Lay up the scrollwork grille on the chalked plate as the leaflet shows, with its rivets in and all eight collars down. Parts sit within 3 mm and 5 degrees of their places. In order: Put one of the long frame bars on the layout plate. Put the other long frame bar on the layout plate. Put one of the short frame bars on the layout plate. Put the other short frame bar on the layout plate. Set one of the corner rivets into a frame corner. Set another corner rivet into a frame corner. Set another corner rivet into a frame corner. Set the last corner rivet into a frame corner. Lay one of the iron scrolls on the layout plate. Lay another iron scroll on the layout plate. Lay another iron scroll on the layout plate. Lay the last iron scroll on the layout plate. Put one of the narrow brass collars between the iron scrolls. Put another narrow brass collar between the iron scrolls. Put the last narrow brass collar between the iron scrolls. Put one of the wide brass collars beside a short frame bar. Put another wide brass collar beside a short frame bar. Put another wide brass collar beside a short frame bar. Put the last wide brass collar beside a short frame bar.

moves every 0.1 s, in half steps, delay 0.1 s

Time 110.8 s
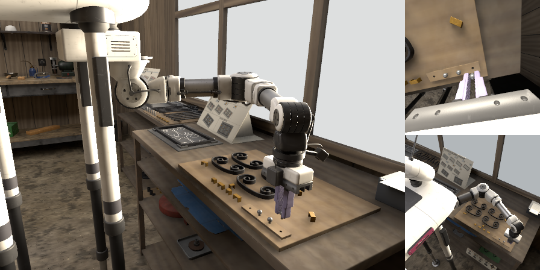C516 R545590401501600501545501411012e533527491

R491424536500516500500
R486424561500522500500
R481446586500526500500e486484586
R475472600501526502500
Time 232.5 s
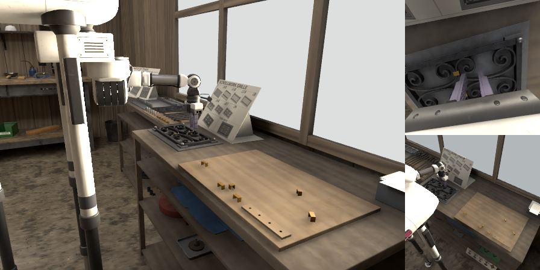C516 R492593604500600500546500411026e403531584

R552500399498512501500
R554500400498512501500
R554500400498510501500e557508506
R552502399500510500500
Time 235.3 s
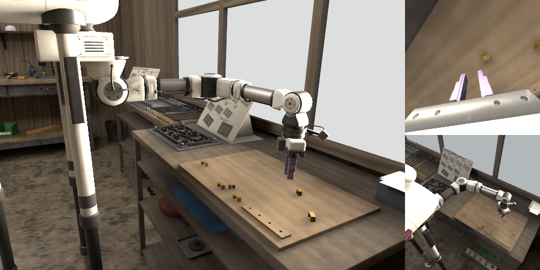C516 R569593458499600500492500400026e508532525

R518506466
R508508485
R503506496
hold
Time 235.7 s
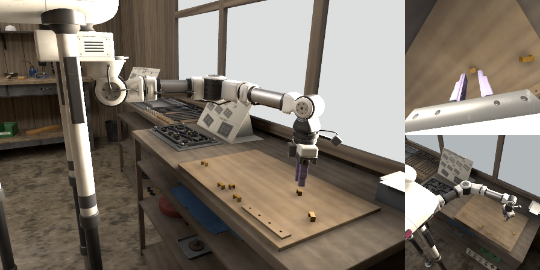C516 R573594450500600501491501400026e511532516

hold
hold
hold
R503512501498500501500
R503524501
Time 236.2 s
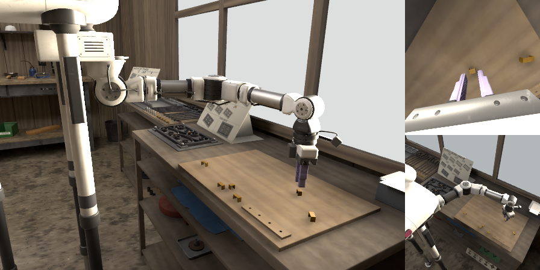C516 R573595450500600501491501400026e511532516

R500524500
R500514500
R500510500
R500512500
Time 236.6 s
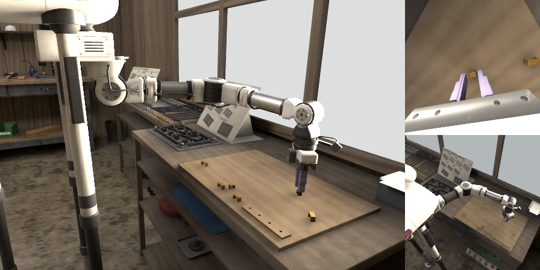C516 R573599450500600500491500400026e511535516

R500510500
R500506500
hold
hold
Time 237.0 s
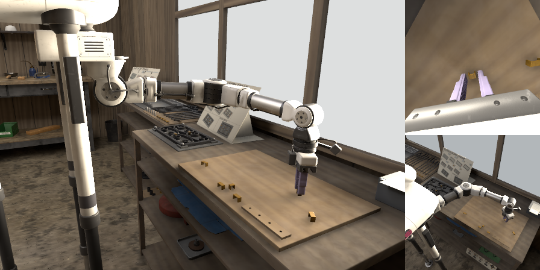C516 R573601450500600500491500400026e511536516

hold
R500500500500500500474
hold
hold
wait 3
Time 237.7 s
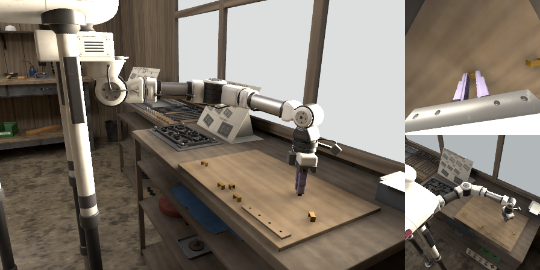C516 R573601450500600500491500400016e511536516

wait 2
R500490500
R501478502
R496460506e498486510
R490450516500502500500e496480522
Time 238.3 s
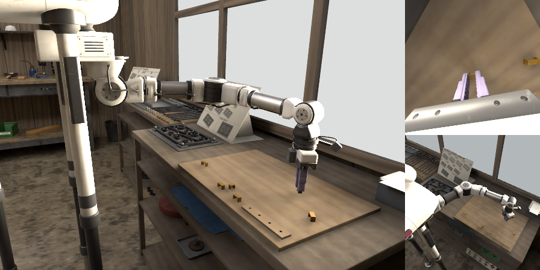C516 R573598450500600500491500400016e511534516

R476454541500506500500e489482553
R459468568501512502500
R447484586499516503500
R442494593499518503500
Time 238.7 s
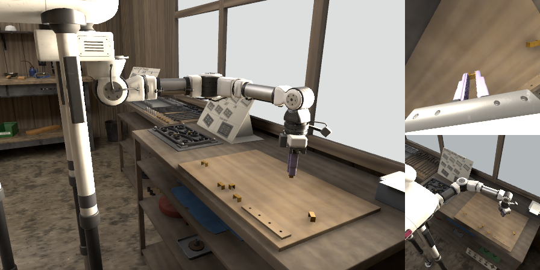C516 R567589460500600500485500401016e508531526

R439498596501518502500
R439500596500520500500
R439500596498520501500
R440500598499520503500
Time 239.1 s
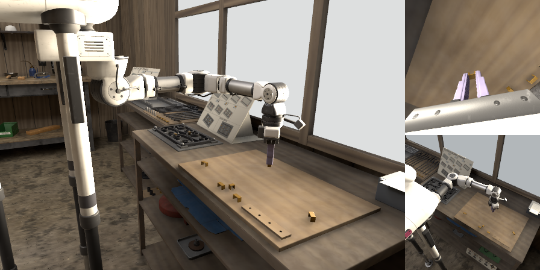C516 R555589480500600500471500404016e497530547

R442500597501518502500
R441502596501518502500
R441502596501520502500e418508572
R442500597500520500500
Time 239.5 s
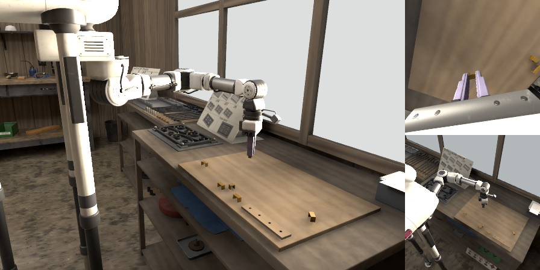C516 R542589501499600500458500409016e481530564

R442500597500520500500
R441500596501518502500
R441500596501518502500
R442500597500520500500
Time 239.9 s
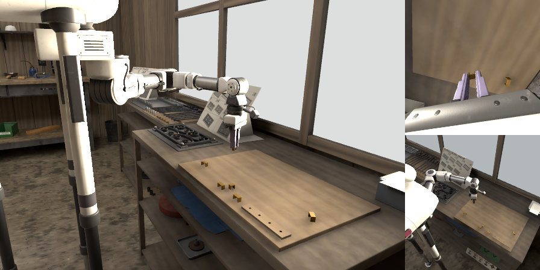C516 R530589521499600500446500416016e462530577

R442500597500520500500
R441498596501518502500e404506527
R443500595501518502500e405506520
R444500596500520500500
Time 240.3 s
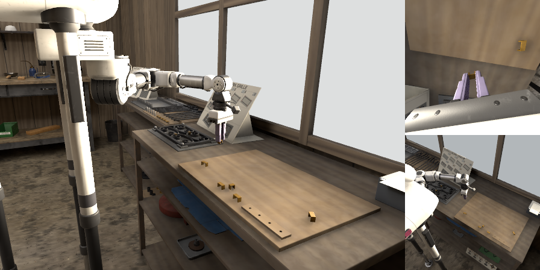C516 R518589542499600500435499424016e440530584

R442500597500520500500
R442500597500518500500
R442500597501518502500
R444500596501520502500
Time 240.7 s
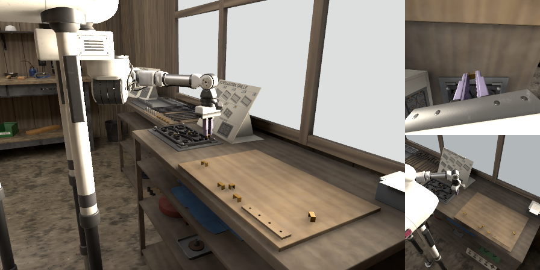C516 R506589562499600500425499434016e420531586

R444500596502520499500
R443502595502518499500e429508489
R446508591501518502500
R452514581501516502500
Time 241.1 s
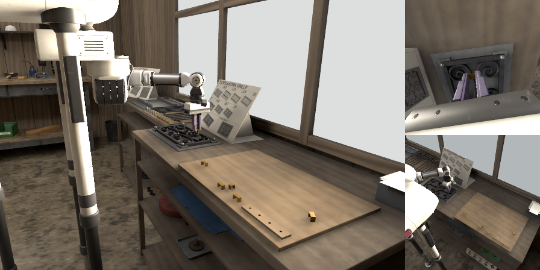C516 R493589582499600500416499445016e404531584

R462526562502512499500
R475534542502506499500
R489530522
R497520508
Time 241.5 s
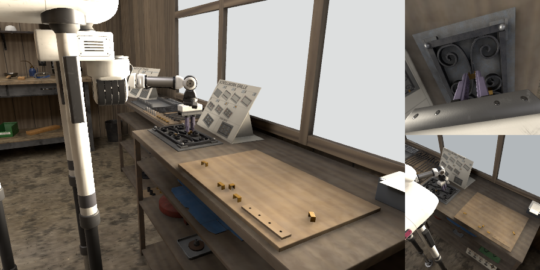C516 R486595594499600500413499451016e397533582

R500512500
R500506500
hold
hold
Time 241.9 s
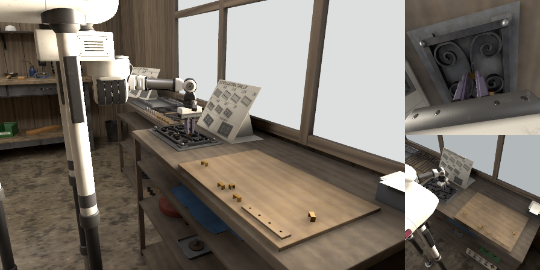C516 R486597595499600501413499451016e397534582

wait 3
R502504499498502501500
R502508499497502499500
R502510499
R500510500502500499500
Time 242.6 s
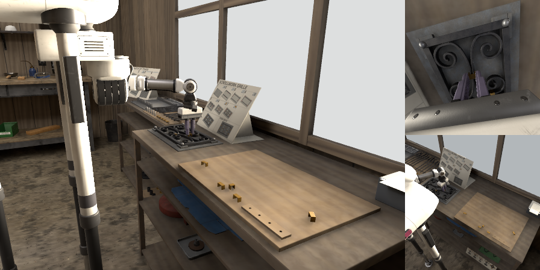C516 R487598594499600500412499452016e397535582

R500510500502500499500
R500510500
R500510500
R500512500
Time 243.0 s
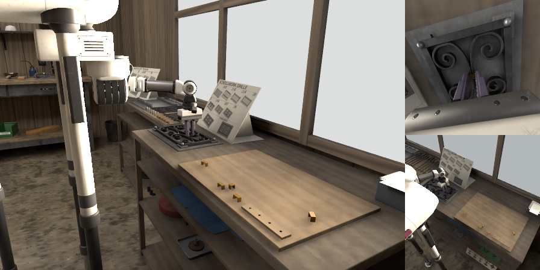C516 R487600594500600500412500452016e397536582

R500510500
R500508500
hold
hold
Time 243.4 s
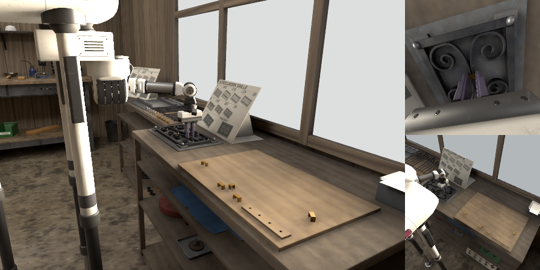C516 R487602594499600500412500452016e397537582

hold
R500500500500500500510
R500500500500500500506
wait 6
R500490500500500500504
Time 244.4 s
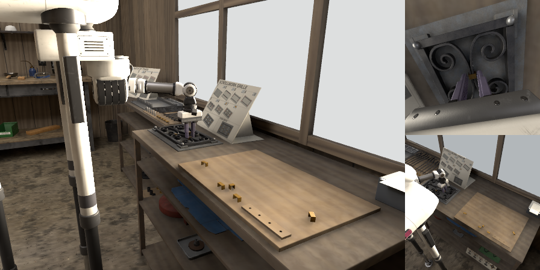C516 R487602594499600500412500452022e397537582

R501478497
R504466487
R509460469
R517468437500502500500
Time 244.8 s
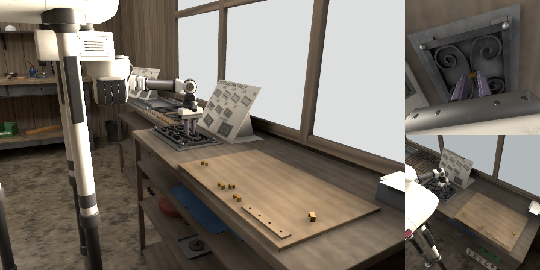C516 R487597592499600500412500452025e397535582

R526480410
R529492395500502500500e533506508
R529498391500502500500e539508509
R531500390500504500500e548502511
